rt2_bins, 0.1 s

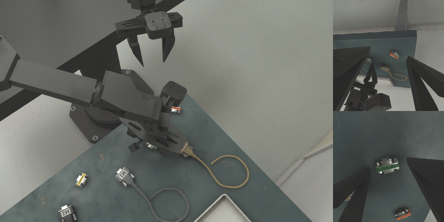R 496 -116 820, 0 0 -100, -95 -31 0, 52. L 351 8 895, 44 -24 -87, 41 91 -4, 52. Camera 654 -240 1501, -27 28 -92, 65 76 4

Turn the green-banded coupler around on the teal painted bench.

0 128 128 126 128 128 128 54 128 128 128 128 128 128 54
